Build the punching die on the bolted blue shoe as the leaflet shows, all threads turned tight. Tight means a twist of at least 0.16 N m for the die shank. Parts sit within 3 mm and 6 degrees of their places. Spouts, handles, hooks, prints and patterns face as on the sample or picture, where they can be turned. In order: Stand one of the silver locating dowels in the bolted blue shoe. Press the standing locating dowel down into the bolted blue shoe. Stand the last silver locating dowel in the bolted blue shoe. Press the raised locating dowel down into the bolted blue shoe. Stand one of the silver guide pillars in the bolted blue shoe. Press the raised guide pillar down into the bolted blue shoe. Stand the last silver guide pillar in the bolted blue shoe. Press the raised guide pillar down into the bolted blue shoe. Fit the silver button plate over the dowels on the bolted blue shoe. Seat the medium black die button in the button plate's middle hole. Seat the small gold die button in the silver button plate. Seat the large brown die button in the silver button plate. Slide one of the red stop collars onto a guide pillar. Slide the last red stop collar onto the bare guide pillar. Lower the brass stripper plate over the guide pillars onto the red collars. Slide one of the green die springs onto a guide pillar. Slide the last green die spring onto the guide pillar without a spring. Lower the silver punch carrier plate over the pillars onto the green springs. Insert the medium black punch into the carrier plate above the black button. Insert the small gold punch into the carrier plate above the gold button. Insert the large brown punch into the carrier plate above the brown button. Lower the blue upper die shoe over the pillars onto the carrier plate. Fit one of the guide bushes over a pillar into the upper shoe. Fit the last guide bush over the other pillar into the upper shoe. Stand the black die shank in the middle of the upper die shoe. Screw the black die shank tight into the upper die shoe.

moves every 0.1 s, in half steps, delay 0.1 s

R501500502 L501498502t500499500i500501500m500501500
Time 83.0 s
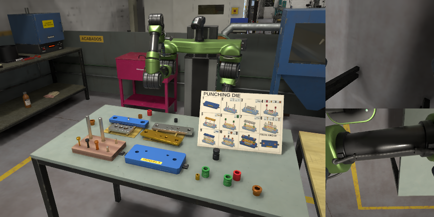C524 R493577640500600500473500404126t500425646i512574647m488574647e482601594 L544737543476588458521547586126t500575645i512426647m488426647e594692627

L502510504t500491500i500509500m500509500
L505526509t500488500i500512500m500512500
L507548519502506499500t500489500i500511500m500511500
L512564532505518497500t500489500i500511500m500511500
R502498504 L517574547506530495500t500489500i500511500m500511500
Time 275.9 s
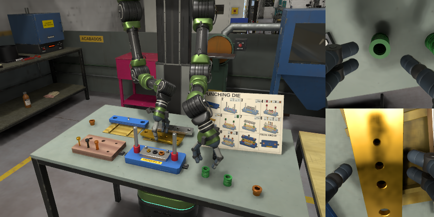C524 R494654525500600500548500588067t500457646i512541647m488541647e462599617 L542645453498600502577503436052t500535645i512466646m488466647e544581549

R499512503t500505500i500495500m500495500
R499506503t500505500i500495500m500495500
Rt500505500i500495500m500495500
Rt500506499i500495499
Rt500519495i500486497m500486497
Rt500531490i500476494m500477494
Rt500533488i500474493m500474493
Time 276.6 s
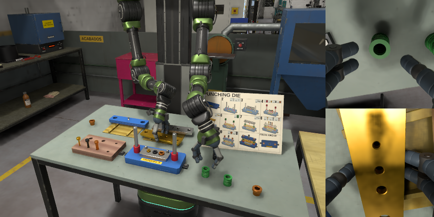C524 R494656525500600500548500588056t500463645i512536647m488536647e462599617 L542645454498600502577503436052t500535645i512466646m488466647e544581549

R499496503t500534489i500472493m500472493
R499492504t500533489
R499484504498500501500
R499476504
R500460500
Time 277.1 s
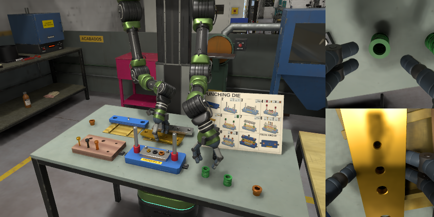C524 R494656526500600501548499588054t500465645i512536647m488536646e462599617 L542645453498600502577503436052t500535645i512466646m488466647e544581549

R499440498
R500418494498498501500
R498390488500496500500
R497374475500494500500
R494366462500492500500
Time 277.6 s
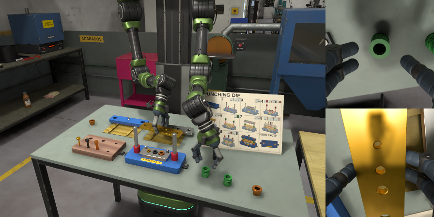C524 R494642524500600500547500588054t500465645i512536647m488536647e462598617 L542645453498600502577503436052t500535645i512466646m488466647e545581549

R495370444500490500500 L499496503
R492378426500490500500
R488392409500490500500
R487410396500492500500
R485428384498492501500
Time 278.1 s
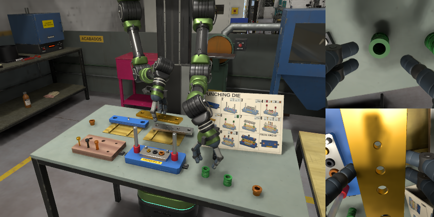C524 R493619510500600500541500591054t500465645i512536647m488536647e466593603 L542645453498600502577503436052t500535645i512466646m488466647e544581549

R485446378497492499500
R485464382497492499500
R487482394497492499500
R491498416
R493510441497496499500
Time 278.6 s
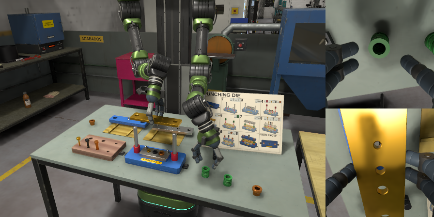C524 R490612486500600500535500594054t500465645i512536647m488536647e469580583 L542645453498600502577503436052t500535645i512466646m488466647e544581549

R497514467
hold
R497498499
hold
hold
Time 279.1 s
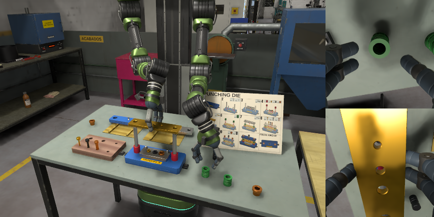C524 R490615479500600500534500594054t500465645i512536647m488536647e470575578 L542645453498600502577503436052t500535645i512466646m488466647e545581549

hold
R499498503502500499500
R499504503
R497510503502498499500
R497512503502498499500
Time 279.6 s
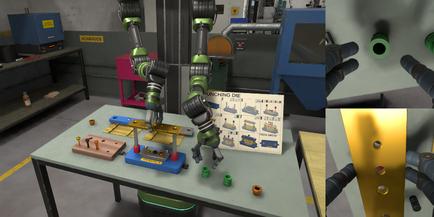C524 R489617479500600501534499594054t500465645i512536647m488536647e469575578 L542645453498600502577503436052t500535645i512466646m488466647e545581549

R497514503
R497514503502500499500
R497508503
hold
hold
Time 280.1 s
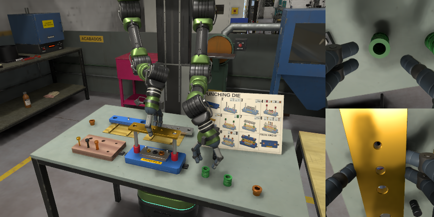C524 R489621479500600502534498594054t500465645i512536647m488536647e469575577 L542645453498600502577503436052t500535645i512466646m488466647e545581549

hold
R499510504
R499530504
R499556504
R499570504
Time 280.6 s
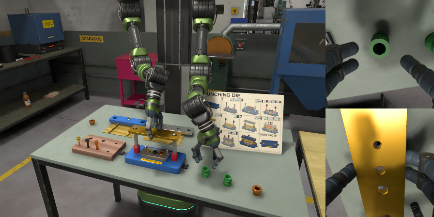C524 R489625479500600502534498594054t500465645i512536647m488536647e469575578 L542645453498600502577503436052t500535645i512466646m488466647e545581549

R499576504
R499572504
R499558504
R499542504
R499522504
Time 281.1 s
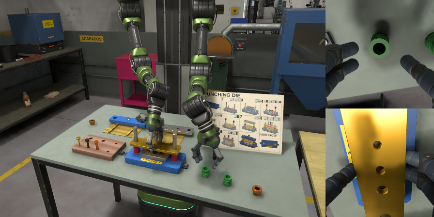C524 R489641479500600502534498594054t500465645i512536647m488536647e469575578 L542645453498600502577503436052t500535645i512466646m488466647e545581549

hold
hold
hold
R497500503t500525494i500478495m500478495
Rt500509499i500492499m500492499
Rt500499500i500501500m500501500
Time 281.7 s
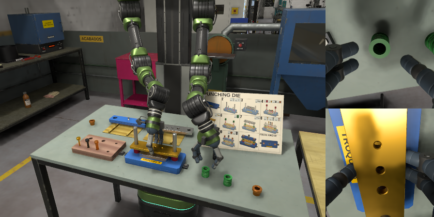C524 R489644479500600502534498594054t500465645i512536647m488536647e469575577 L542645453498600502577503436052t500535645i512466646m488466647e544581549

Rt500498500i500502500m500502500
R499500504t500497500i500503500m500503500
Rt500496500i500504500m500504500
Rt500488500i500512500m500512500
Rt500488501
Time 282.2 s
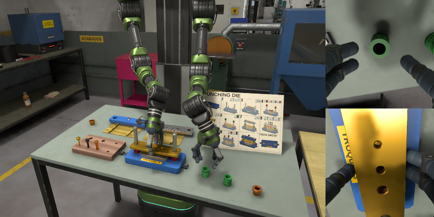C524 R489644479501600502534498594062t500461645i512540647m488539647e469574577 L542645453498600502577503436052t500535645i512466646m488466647e544581549

R498498505
Rt500496500
hold
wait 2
L499508503t500496500i500504500m500504500
L499520504503500501500i500505500m500505500
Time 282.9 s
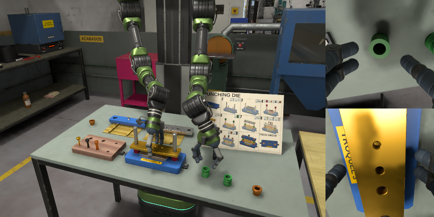C524 R489644479501600502534498594084t500449645i512550647m488550647e469575577 L542645453498600502577503436052t500535645i512466646m488466647e544581549

L499532504t500496500m500505500
L501536502t500496500i500505500m500505500
L499536503t500496500i500505500m500505500
L499530503t500496500i500505500m500505500
L499522504t500496500i500505500m500505500
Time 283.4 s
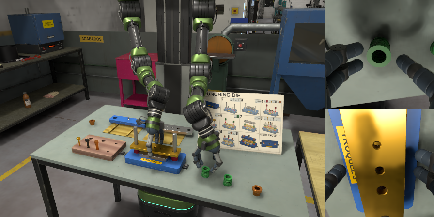C524 R489644479500600502534498594084t500449645i512550647m488550647e469575577 L542651453497600503577504436039t500529645i512473646m488473647e544579547

L499514504t500496500i500505500m500505500
Lt500496500i500505500m500505500
Lt500496500i500505500m500505500
L499498503t500496500i500505500m500505500
Lt500499500i500501500m500502500
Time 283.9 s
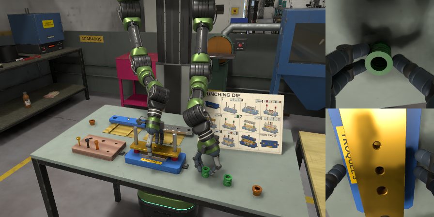C524 R489644479500600502534498594084t500449645i512550647m488550647e469575577 L543655454497600503577504436027t500524645i512480647m488480647e544579547

Lt500494498i500504498m500505498
Lt500489496i500508497m500508497
R499486503t500502500i500499500m500499500 L496486501t500487496i500509497m500509497
R498464505t500507500i500496500m500495500 L494466500i500509497m500510497
R499450526t500503500i500499500m500498500 L479442495t500488496
R499448562t500499500 L459422487
R496458599498498501500m500501500 L438408482
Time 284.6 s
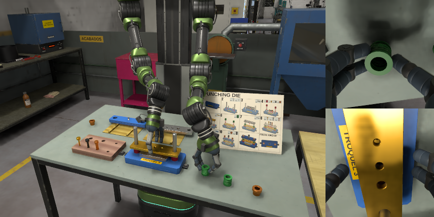C524 R489640480501600502534498594078t500453645i512548647m488547647e469576578 L542651453497600503577504436024t500522645i512481646m488481647e544579547

R488470624 L424398485
R475480637500496500500 L415392495
R464488639 L415390506499500498500
R450492636 L418388519
R439496629501498502500 L425388534
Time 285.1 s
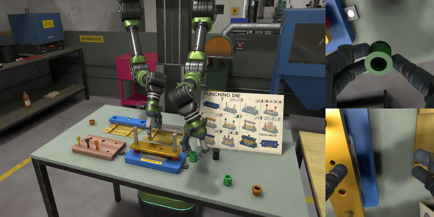C524 R486634503500600501532499595081t500450645i512549647m488548647e464592600 L527631450497600503577504436024t500522645i512481646m488481647e537575544

R426500623501496502500 L434392552
R415504616 L444398567
R406506605 L454410579
R396510595500498500500 L468426582500500500500
R397512580 L480450573
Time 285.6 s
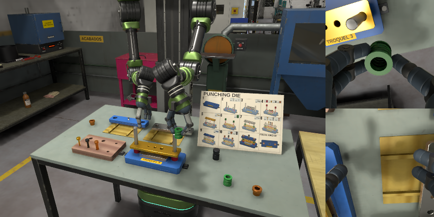C524 R471634527500600500530500595081t500450645i512549647m488548647e454601624 L514610460498600502577503436024t500522645i512481646m488481647e531577548

R404516565500498500500 L490472559
R421520546 L496490542
R441522530 L500498523
R462520518
hold
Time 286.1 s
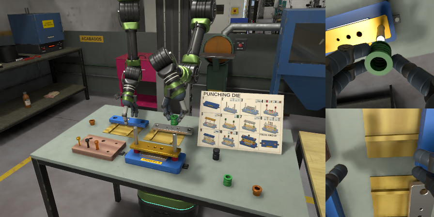C524 R453638540500600500529499596081t500450645i512549647m488548647e449603640 L511604471498600502577503436024t500522645i512481646m488481647e531582554

hold
hold
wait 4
R503500501 L503500501
hold
hold
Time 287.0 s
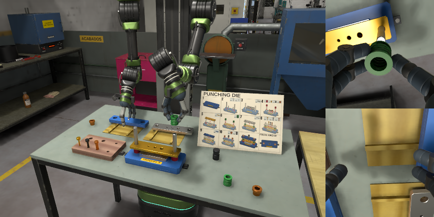C524 R450639540500600501529499596081t500450645i512549647m488548647e449603641 L511604471498600502577503436024t500522645i512481646m488481647e531582554

hold
L501512502501500502500
L501526502
L501538502503500503500
L501544502503500503500
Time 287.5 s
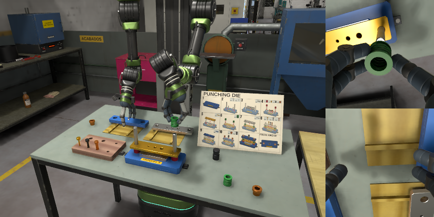C524 R451639540500600501529500596081t500450645i512549647m488548647e449603641 L511606471497600503577504436024t500522645i512481646m488481647e531582555

L501542502
L501538502
L501534502
L501530502
L501522502
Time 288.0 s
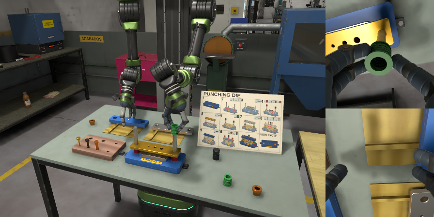C524 R451639540500600501529499596081t500450645i512549647m488548647e449603641 L511614471496600504577506436024t500522645i512481646m488481647e532583556

hold
hold
hold
hold
L501514502
L501532504
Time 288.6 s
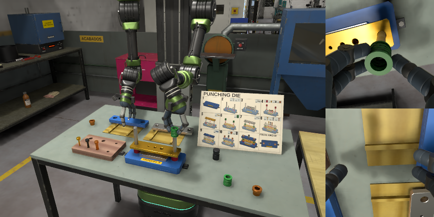C524 R451639540500600501529499596081t500450645i512549647m488548647e449603641 L511617471496600504577506436024t500522645i512481646m488481647e533584557

L499554504
L499568504
L499572504
L499568504
L501556504
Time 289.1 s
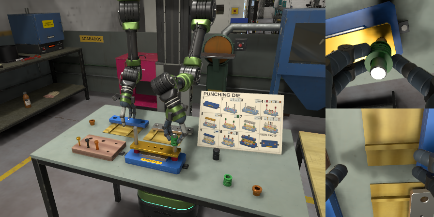C524 R451639540500600501529499596081t500450645i512549647m488548647e449603641 L511629471496600504577506436024t500522645i512481646m488481647e533586559

L501542504
L501526502
hold
hold
hold
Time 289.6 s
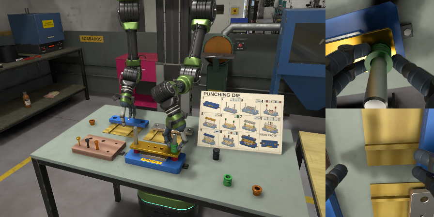C524 R451639540500600501529500596081t500450645i512549647m488548647e449603641 L511637472496600504577506436024t500522645i512481646m488481647e534586560

Lt500492498i500507498m500508497
Lt500497499i500502499m500503499
Lt500501500i500499500m500499500
Lt500502500i500498500m500498500
Lt500503500i500497500m500497500
Lt500504500i500496500m500496500
Lt500506500i500493500m500493500
Lt500504500
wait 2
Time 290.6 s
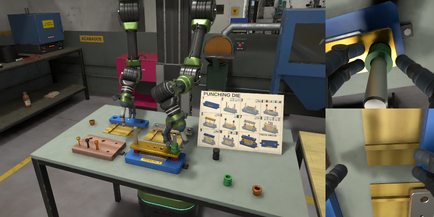C524 R451639540500600501529499596081t500450645i512549647m488548647e449603641 L511637471496600504577506436039t500529645i512473646m488473647e534586560

Lt500500501
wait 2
L501474502t500506500i500495500m500494500
L501448502
L501414502
L502394499m500498500
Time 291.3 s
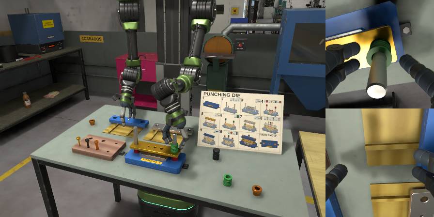C524 R451639540500600501529499596081t500450645i512549647m488548647e449603641 L511632471496600504577505436050t500534646i512468646m488467647e534586560

L506392483500504500500
L515408460500510500500i500499500
L533444428500520500500
L552480404500528500500
L572512395500532500500
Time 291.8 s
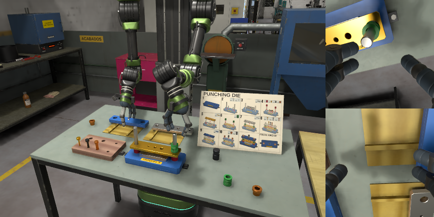C524 R451639541500600500529500596081t500450645i512549647m488548647e449603641 L514615464496600504572505431052t500535646i512466646m488466647e533581553

L586530398498534501500
R501498502 L597546411497534499500
L605554425496534499500
L612562444496534499500
L616568457496534501500
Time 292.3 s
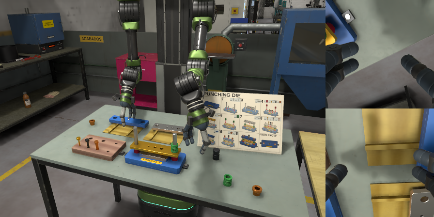C524 R451639540500600501529500596081t500450645i512549647m488548647e449603641 L532622444498600505554505416052t500536646i512466646m488466647e540573542

L618572474498534501500
L617576487498534501500
L604574498496530499500
L586570507496526499500
L559558510497518499500
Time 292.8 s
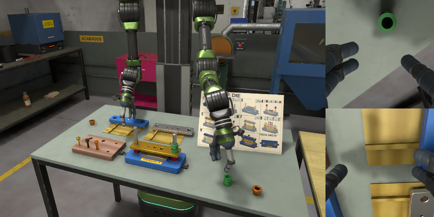C524 R451639540500600501529499596081t500450645i512549647m488548647e449603641 L556637439498600504533505406052t500536646i512466646m488466647e552573540

L538546510498512501500
L517530506
hold
hold
hold
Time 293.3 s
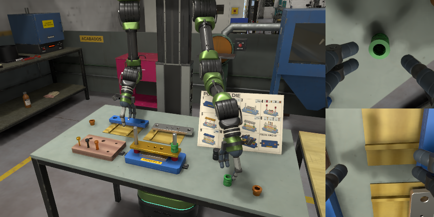C524 R451639540500600501529499596081t500450645i512549647m488548647e449603641 L562645440498600504526504404052t500536646i512466646m488466647e556574541

hold
hold
hold
L498496505
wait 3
L499508503t500496500i500504500m500504500
L499520503499500498500t500495500i500505500m500505500
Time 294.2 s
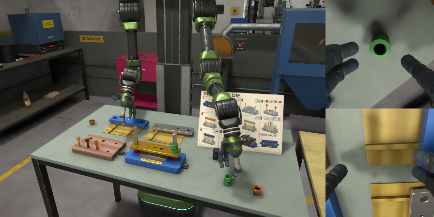C524 R451639540500600501529499596081t500450645i512549647m488548647e449603641 L562645441498600504526504404052t500536646i512466646m488466647e556574541

L499532503t500495500m500505500
L499536503t500495500i500505500m500505500
L499534503t500495500i500505500m500505500
L499530503t500495500m500505500
L499522503t500495500i500504500m500505500
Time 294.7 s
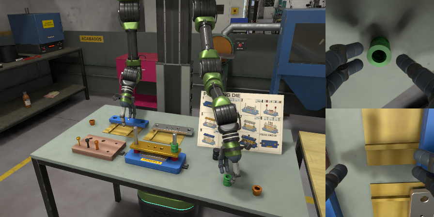C524 R451639540500600501529499596081t500450645i512549647m488548647e449603641 L562651440499600504526504404039t500529646i512473646m488473647e556572539

L499514503t500495500i500504500m500505500
Lt500495500i500504500m500505500
Lt500495500i500504500m500505500
Lt500499500i500504500m500502500
Lt500496499i500502500m500503499
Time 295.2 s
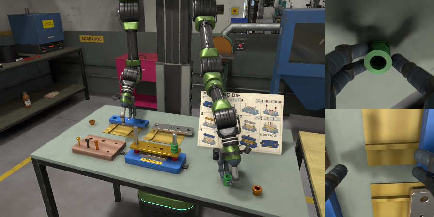C524 R451639540500600501529500596081t500450645i512549647m488548647e449603641 L562655440499600503526504404027t500522646i512478647m488479647e556570538

Lt500491497i500505499m500507498
Lt500486495i500508497m500510497
L496488501i500509497
L489470498t500487495i500511496m500512496
L466450489i500511497
L435440479
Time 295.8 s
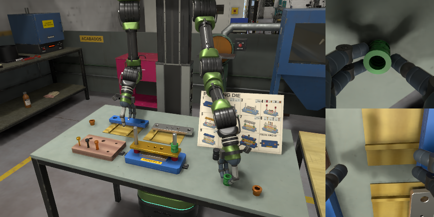C524 R451639540500600501529499596081t500450645i512549647m488548647e449603641 L561653440499600503526504404024t500520645i512479646m488480647e556571538

L407436472
L385436470
L374438476
L370438484
L370436494
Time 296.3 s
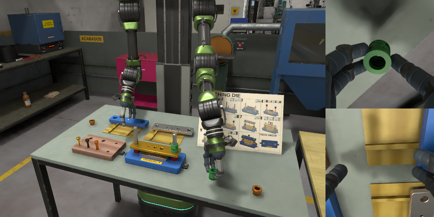C524 R451639540500600501529499596081t500450645i512549647m488548647e449603641 L543642434499600503526503404024t500520645i512479646m488480647e547565534

L369436503
L369436514
L370434524
L373436536
L377436547
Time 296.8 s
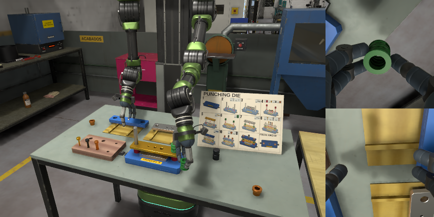C524 R451639540500600501529499596081t500450645i512549647m488548647e449603641 L516629434499600503526503404024t500520645i512479646m488480647e534561533

L382438560
L388438571
L395440581
L401444591
L409446599
